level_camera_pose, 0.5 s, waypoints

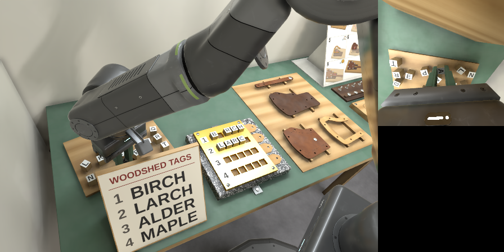R -106 514 338, -1 100 0, -66 0 -75, 17. Base. Camera 554, 8 74 67, 99 -10 0
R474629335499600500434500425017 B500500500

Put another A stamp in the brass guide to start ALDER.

R489616345500600500407500464000
